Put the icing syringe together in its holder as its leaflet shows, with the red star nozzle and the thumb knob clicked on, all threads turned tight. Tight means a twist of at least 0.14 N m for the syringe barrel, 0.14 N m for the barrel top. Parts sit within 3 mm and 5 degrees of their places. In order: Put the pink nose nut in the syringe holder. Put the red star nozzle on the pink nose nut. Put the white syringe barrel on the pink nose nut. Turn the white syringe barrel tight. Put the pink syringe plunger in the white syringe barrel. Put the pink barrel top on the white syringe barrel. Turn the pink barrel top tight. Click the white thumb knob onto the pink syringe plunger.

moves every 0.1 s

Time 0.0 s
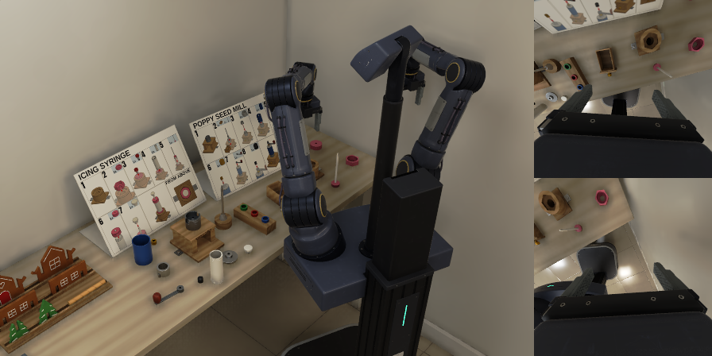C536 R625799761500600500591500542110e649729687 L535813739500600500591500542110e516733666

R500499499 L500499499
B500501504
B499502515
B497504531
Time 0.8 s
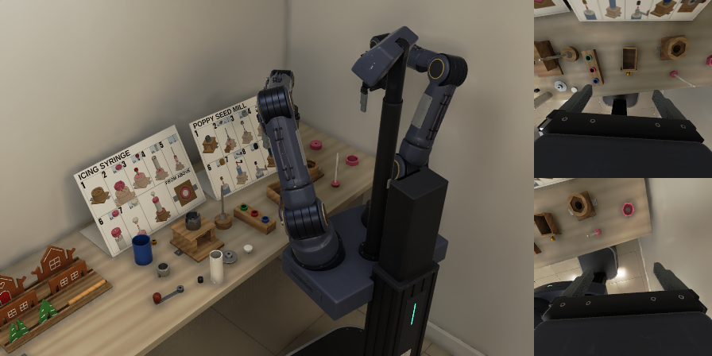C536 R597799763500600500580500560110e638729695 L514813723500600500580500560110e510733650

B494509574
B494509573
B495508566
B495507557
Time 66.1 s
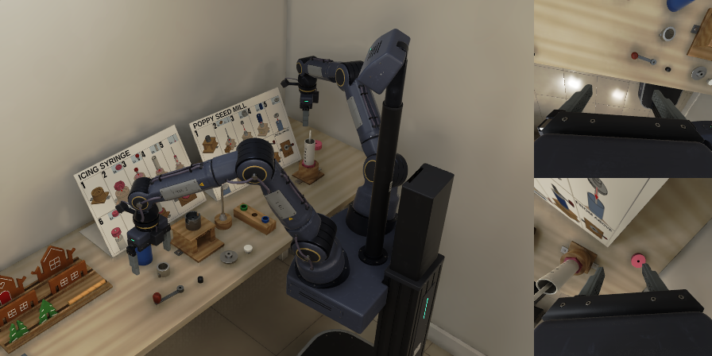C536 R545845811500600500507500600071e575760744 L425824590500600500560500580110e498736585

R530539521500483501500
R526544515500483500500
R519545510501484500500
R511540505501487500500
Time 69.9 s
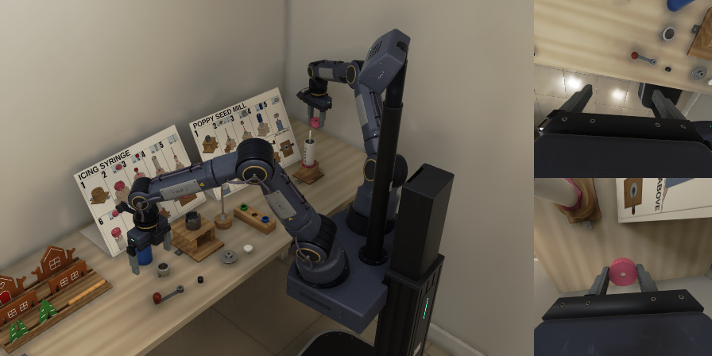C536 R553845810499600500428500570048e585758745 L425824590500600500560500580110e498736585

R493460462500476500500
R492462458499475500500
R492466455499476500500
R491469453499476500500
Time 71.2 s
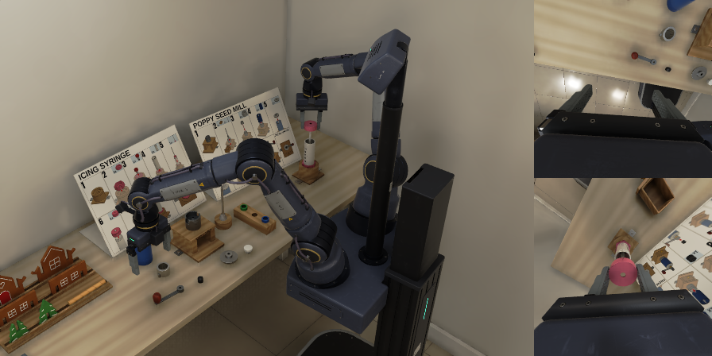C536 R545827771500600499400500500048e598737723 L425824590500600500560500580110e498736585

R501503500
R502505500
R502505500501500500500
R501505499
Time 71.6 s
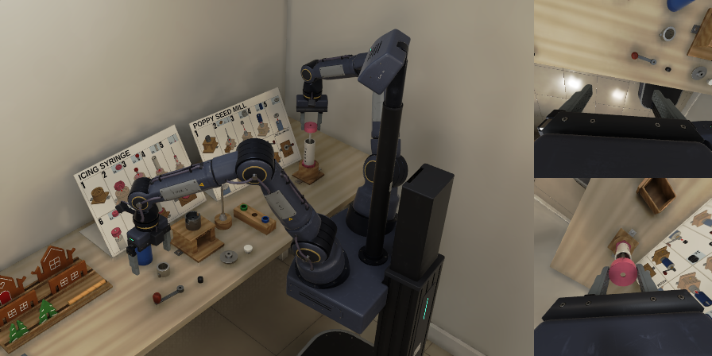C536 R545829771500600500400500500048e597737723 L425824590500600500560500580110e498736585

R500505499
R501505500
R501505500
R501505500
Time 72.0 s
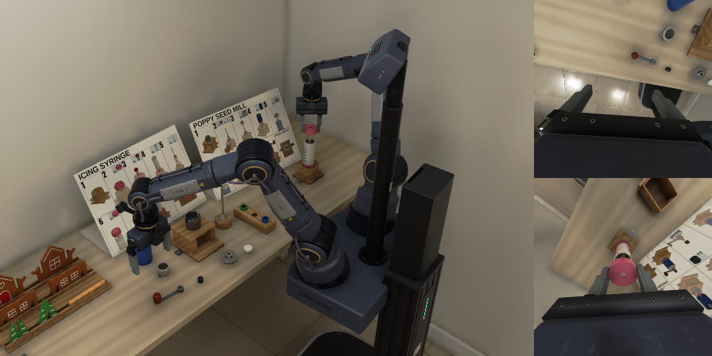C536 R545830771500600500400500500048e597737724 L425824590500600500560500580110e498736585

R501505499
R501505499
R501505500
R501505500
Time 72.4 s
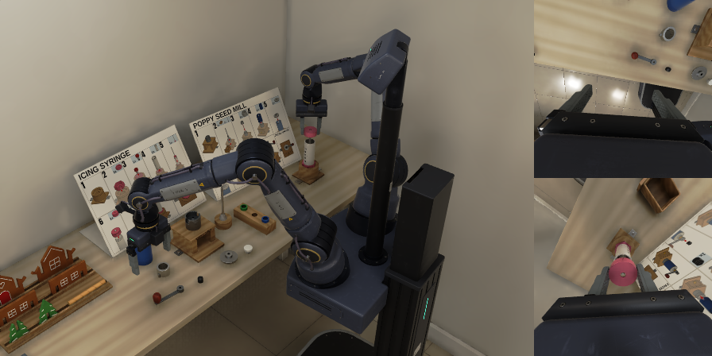C536 R545833771500600500400500500048e596738725 L425824590500600500560500580110e498736585

R501505500
R501505499
R501505499
R501505499
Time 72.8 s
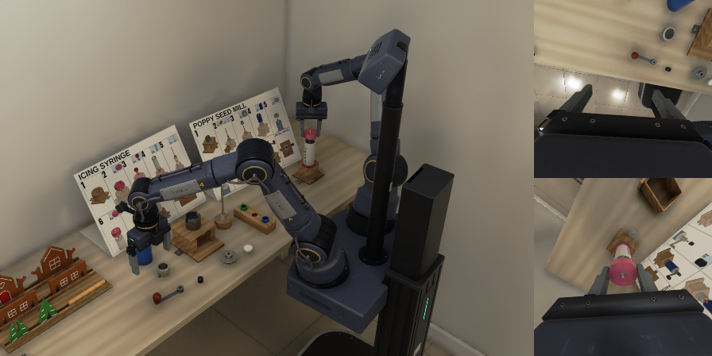C536 R545836771500600500400500500048e596738725 L425824590500600500560500580110e498736585

R501505500
R501505500
R501505499
R501505499
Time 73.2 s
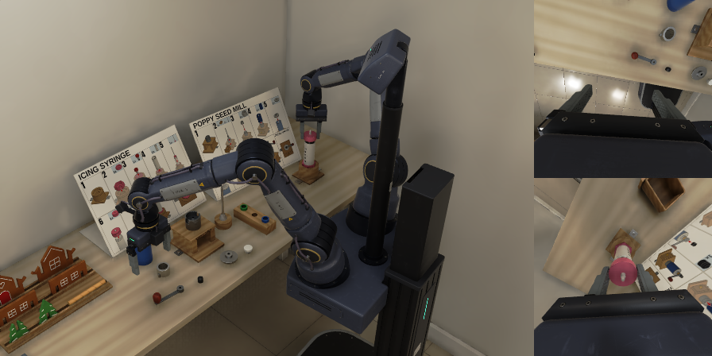C536 R545838771500600500400500500048e595739726 L425824590500600500560500580110e498736585

R501504500
R501504500
R501505500
R501505499
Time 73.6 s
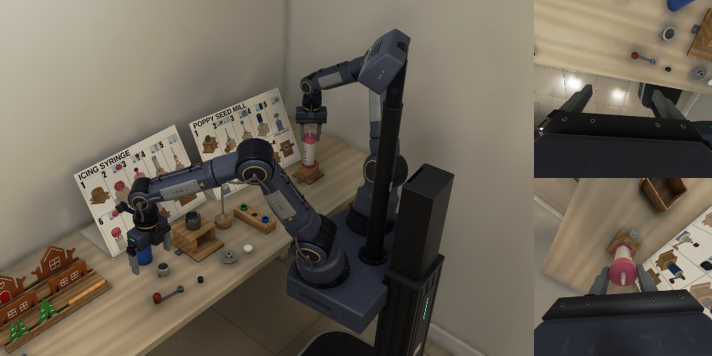C536 R545840771500600500400500500048e594740727 L425824590500600500560500580110e498736585

R501505499
R501504500
hold
hold
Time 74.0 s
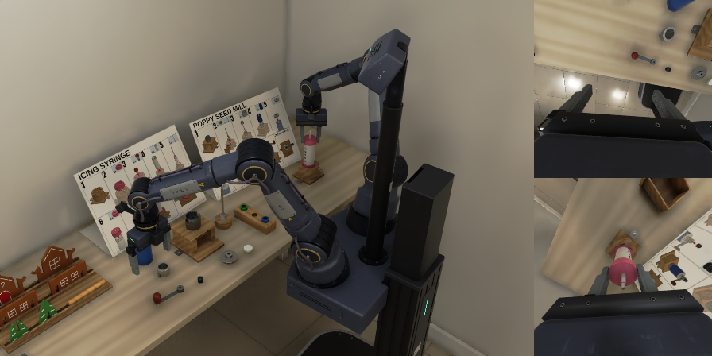C536 R545842771500600500400500500048e594740728 L425824590500600500560500580110e498736585

hold
R500500500500523501500e493498496
R500500500501546501500
R500500499501556500500
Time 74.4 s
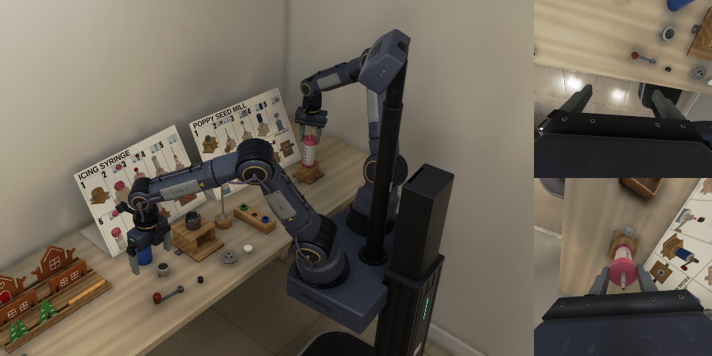C536 R545842771500600500409500541048e592739726 L425824590500600500560500580110e498736585

R500500500501557500500
R501500500500557500500
R501500500500558500500
R501500500501556500500
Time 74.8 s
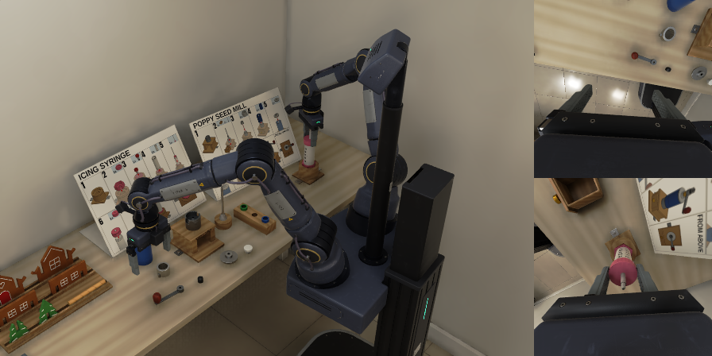C536 R545842771500600500469500595048e588738724 L425824590500600500560500580110e498736585

R501500500501556500500
R501500500501558500500
R502500500501557500500
R502500500500558500500
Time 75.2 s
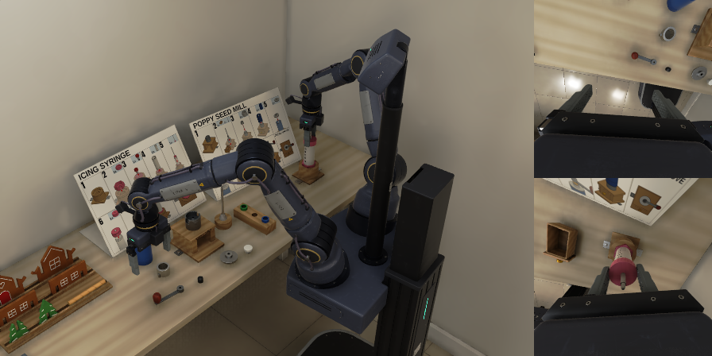C536 R545843771500600500550500587048e584737722 L425824590500600500560500580110e498736585

R502500500500557500500
R501500500500557499500
R501500500500556499500
R501500499500556500500e482500491
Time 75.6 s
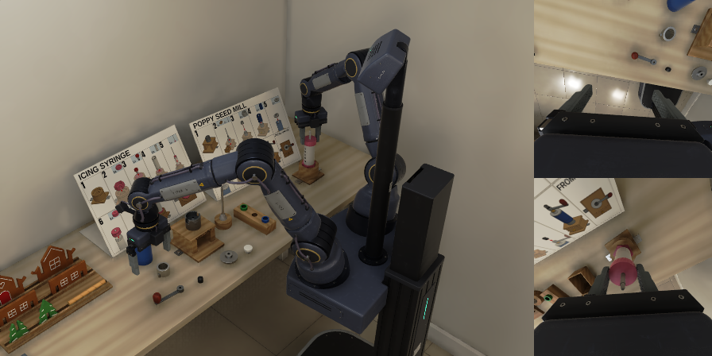C536 R545843771500600500598500522048e579737719 L425824590500600500560500580110e498736585

R502500499500558500500
R501500499500557499500
R501500499500556499500
R501501499500556500500
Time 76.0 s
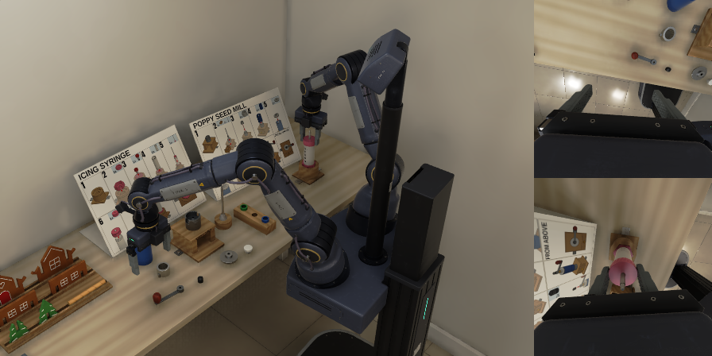C536 R545843771500600500581500442048e572737715 L425824590500600500560500580110e498736585

R501501499500553500500
R501500499500533500500
R501500499500513500500
hold
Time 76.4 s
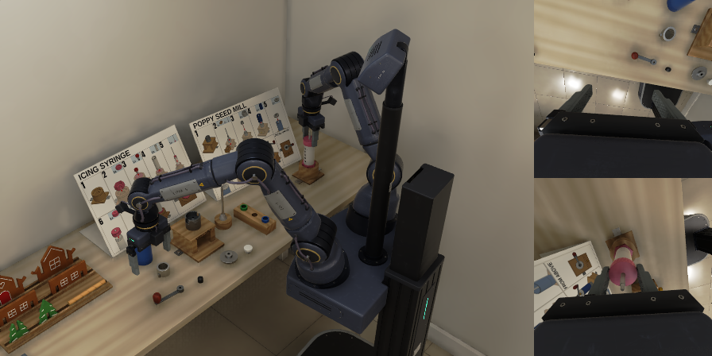C536 R545843771500600501552501414048e567738712 L425824590500600500560500580110e498736585

hold
R501500500499500500510
hold
hold
hold
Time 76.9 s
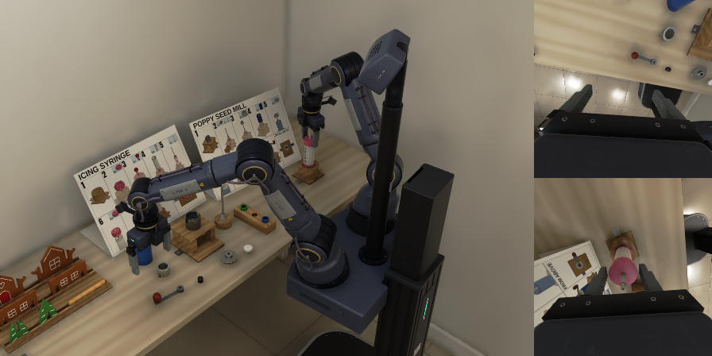C536 R545843771500600500552500414058e567738712 L425824590500600500560500580110e498736585

R501500500500496500500
R501500499500478500500
R501499500500458500500
R501499500500447500500
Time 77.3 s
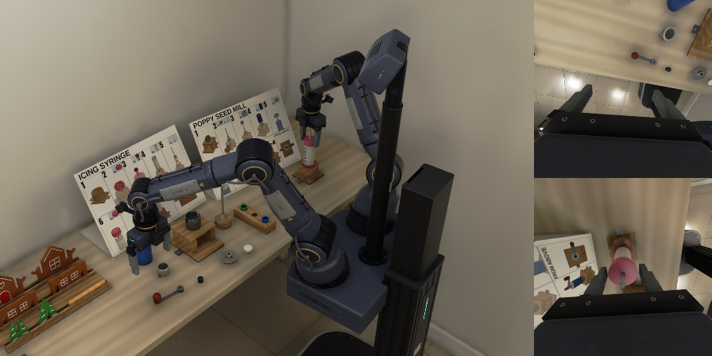C536 R545843771500600500575500434058e570737714 L425824590500600500560500580110e498736585

R501499500500445500500
R501500500499446500500
R501500500499446500500
R501499500500447501500
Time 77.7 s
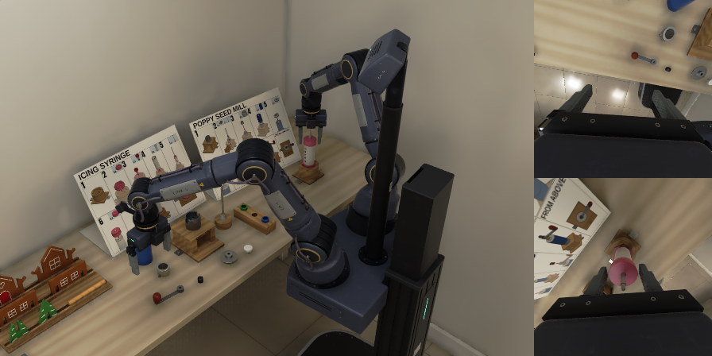C536 R545843771501600500600499508058e577737718 L425824590500600500560500580110e498736585

R501499499500446501500
R501499499500446500500
R501500500500446500500
R501500500500447500500
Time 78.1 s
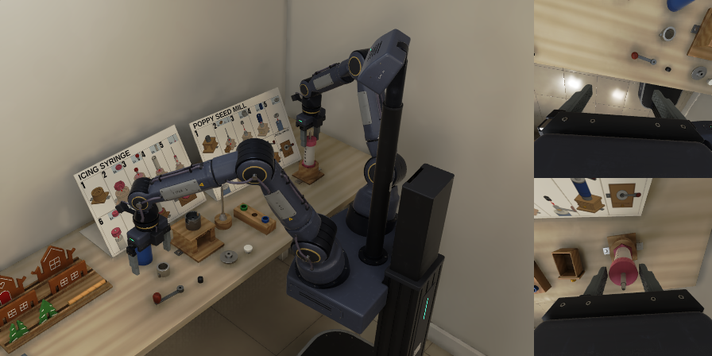C536 R545843771500600500564500576058e583737721 L425824590500600500560500580110e498736585

R501499500500445500500
R501499499500446500500
R501499499500446500500
R501500499500446500500
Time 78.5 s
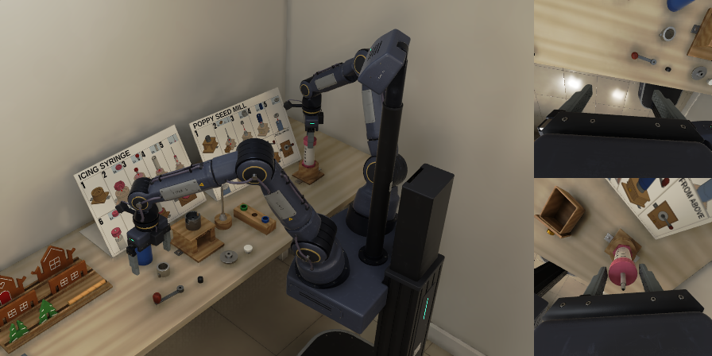C536 R545843771500600500490500599058e587738724 L425824590500600500560500580110e498736585

R501500500500446500500
R501500500500445500500e505502505
R501499500500445500500
R500499499500446500500
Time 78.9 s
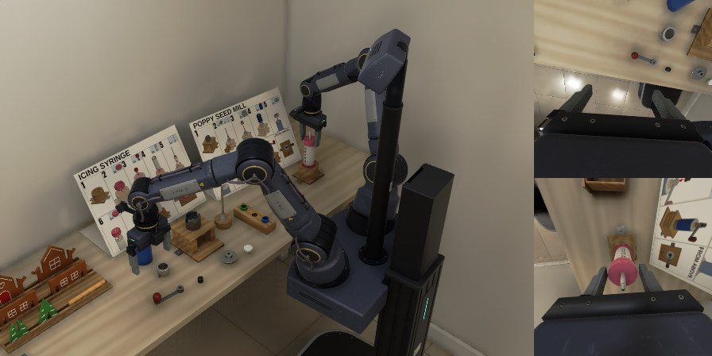C536 R545843771500600500422500562058e590739726 L425824590500600500560500580110e497736585

R501499500500450500500
R501499500500468501500
hold
R501500499500498500500
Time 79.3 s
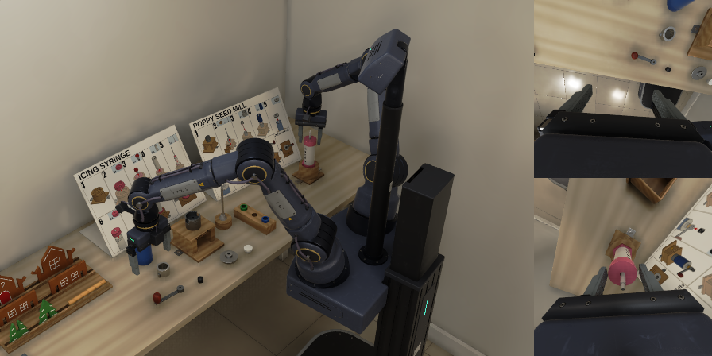C536 R545843771499600500402499518058e593740727 L425824590500600500560500580110e497736585

R501500499500500500460
R501500500500500500460
R501499500500501500460
hold
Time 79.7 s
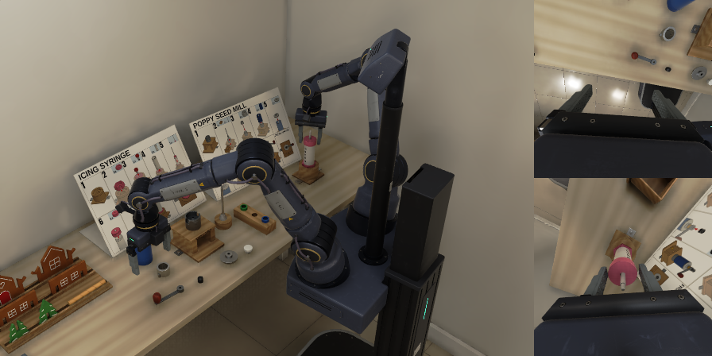C536 R545843771500600500402500518050e593740728 L425824590500600500560500580110e497736585

R501499499500500500460
R501499499500500500490
R501499500500504500490
R501500500500523500490
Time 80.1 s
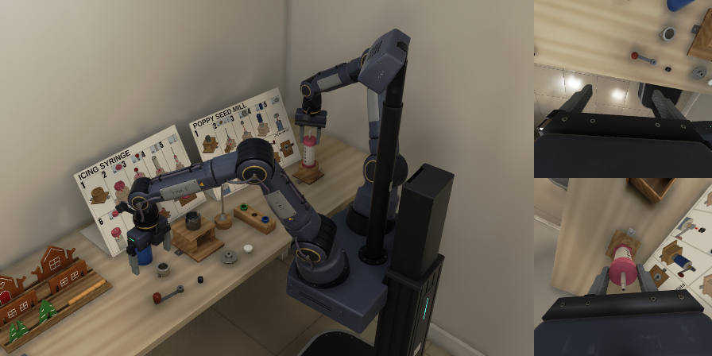C536 R545843771500600500402500521048e592740727 L425824590500600500560500580110e497736585

R501500499500544500500
R501500499500554500500
R501500499500556500500
R501500500500557500500
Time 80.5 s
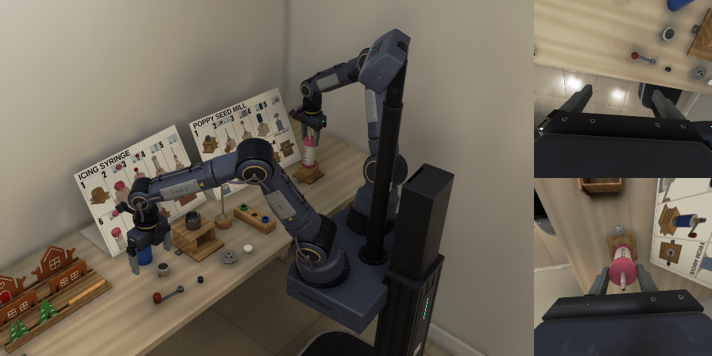C536 R545843771500600501440499580048e589739725 L425824590500600500560500580110e497736585

R501500500500557500500
R501500500500557500500
R501500499500558500500
R501500499500557500500
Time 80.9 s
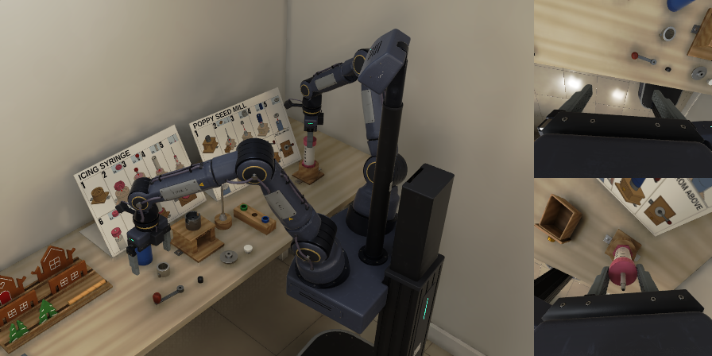C536 R545843771500600500519500598048e585738723 L425824590500600500560500580110e497736585

R501500500500556500500e485499492
R501500500500556500500
R500500500500557500500
R501500500500558500500
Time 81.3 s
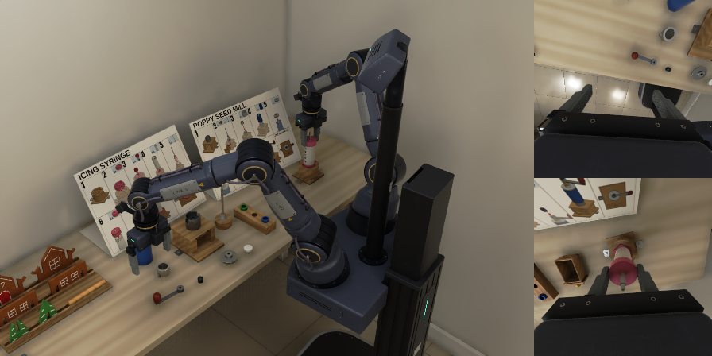C536 R545844771500600500586500552048e580737720 L425824590500600500560500580110e498736585

R501500500500557500500
R501500500500557500500
R501500499501557500500
R501500499501557500500
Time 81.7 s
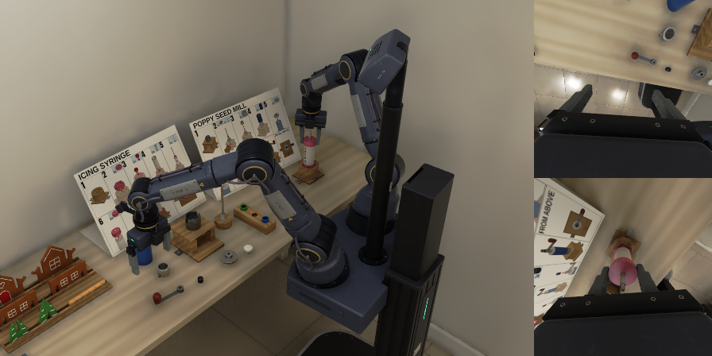C536 R545844771500600500596500472048e574737716 L425824590500600500560500580110e498736585

R501500500500557500500
R501500500500556500500
R501500500500553500500
R501500500501534500500
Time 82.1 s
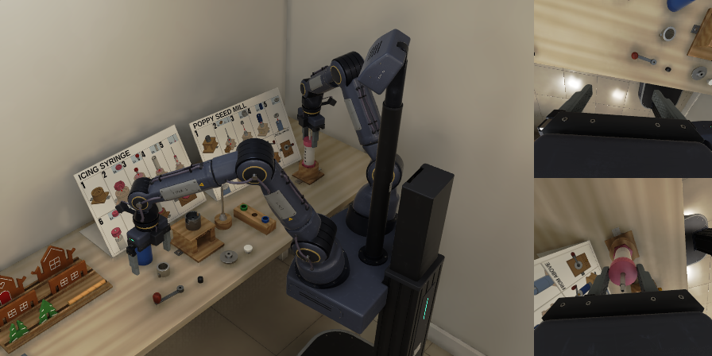C536 R545844771500600499545499410048e567738713 L425824590500600500560500580110e498736585

R501500500500512500500
hold
R501499500500500500500
hold
R501500500501500500510
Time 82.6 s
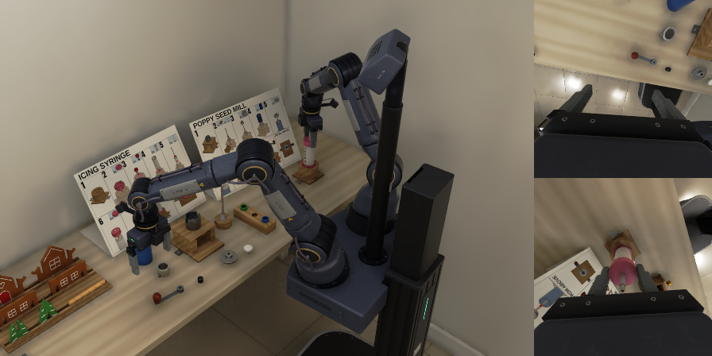C536 R545844771500600499535499406048e566739712 L425824590500600500560500580110e498736585

R501500500500500500509
R501499500500500500500
hold
hold
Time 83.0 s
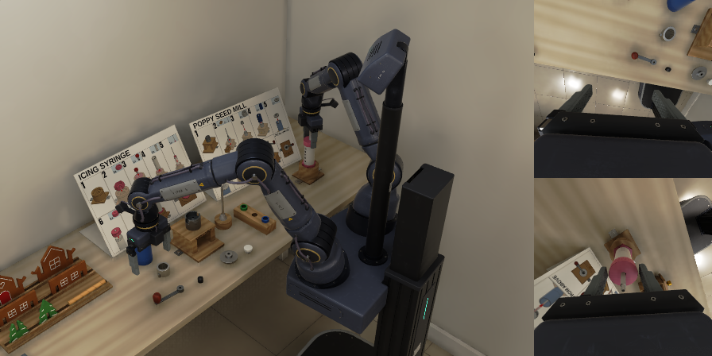C536 R545844771500600500535499406057e566739712 L425824590500600500560500580110e498736585

hold
R501500499500496500500
R501500499500478500500
R501500500500458500500
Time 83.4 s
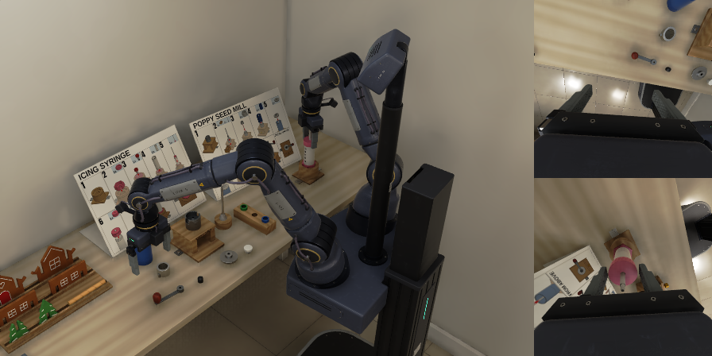C536 R545844771500600500547499412057e567738713 L425824590500600500560500580110e498736585

R502500500500448501500
R501499500500445501500
R501499500500446500500
R501499500500446500500e510500508
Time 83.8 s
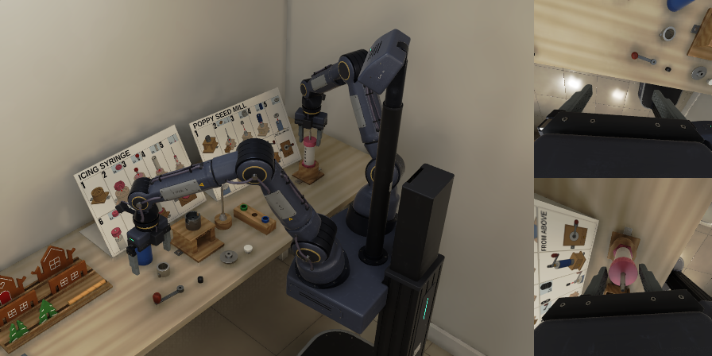C536 R545844771500600500595500470057e574737717 L425824590500600500560500580110e498736585

R501500500500447500500
R501500499500447500500
R501500499500446500500
R501499500500446500500
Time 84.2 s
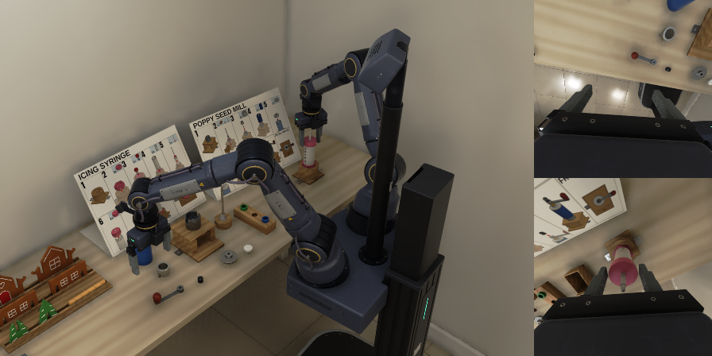C536 R545844771500600500588500547057e579737720 L425824590500600500560500580110e497736585

R501499500500446500500
R501499500500446500500
R501500499500446500500
R501499500500446500500
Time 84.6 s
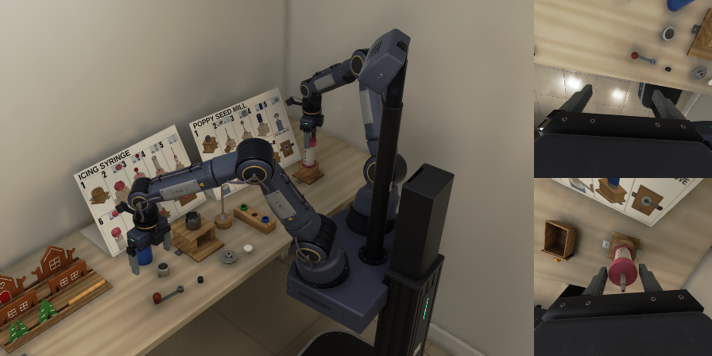C536 R545844771500600500528500596057e585738723 L425824590500600500560500580110e497736585

R501499500500446500500
R501500500500446500500
R501500499500446500500
R501500499500447500500
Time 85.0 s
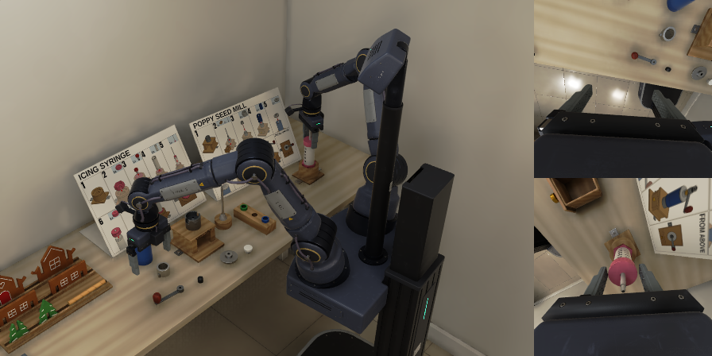C536 R545844771500600500451500587057e589739726 L425824590500600500560500580110e497736585

R501499499500446500500
R501499500500445500500
R501499500500445500500
R501500500500450500500
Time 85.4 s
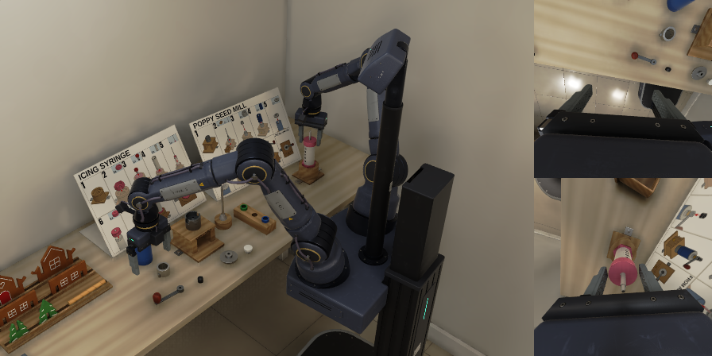C536 R545844771500600500403500525057e593740728 L425824590500600500560500580110e497736585

R501500500500469500500
hold
R500499499500498501500
R500499499500500501460
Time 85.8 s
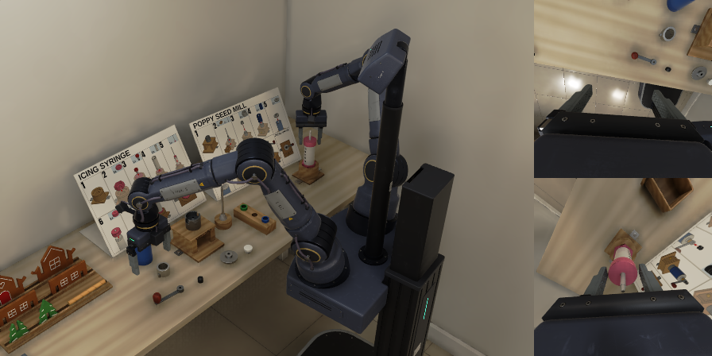C536 R545844771500600500400500498057e594741729 L425824590500600500560500580110e497736585

R501499500500500500460
R501499500500500500460
hold
R501500499500500500460
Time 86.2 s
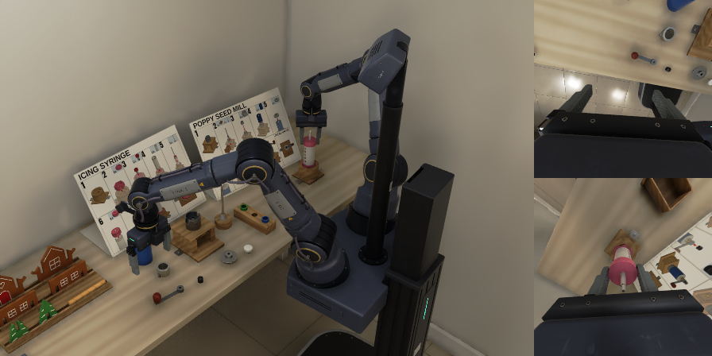C536 R545844771500600500400500497048e594741729 L425824590500600500560500580110e497736585

R501500499500500500490
R501500499500504500490
R501500499500523500490
R501500499500543500500
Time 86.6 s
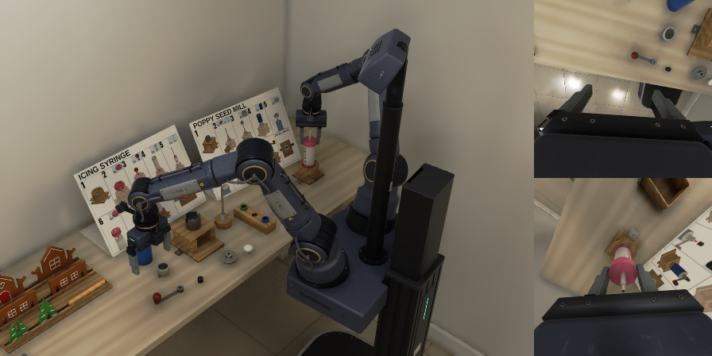C536 R545844771500600501401500510048e593740728 L425824590500600500560500580110e497736585

R501500499500554500500
R501500500499556500500e488497493
R501500500499556500500
R500500499500554500500
